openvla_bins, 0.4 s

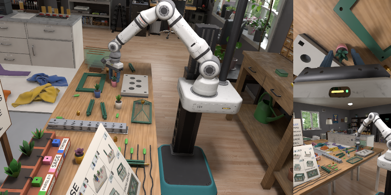R -211 -122 1529, -9 86 50, -77 -38 51, 54. Base. Camera 733, 8 -86 -50

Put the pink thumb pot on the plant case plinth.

127 140 135 128 128 128 66 128 128 128
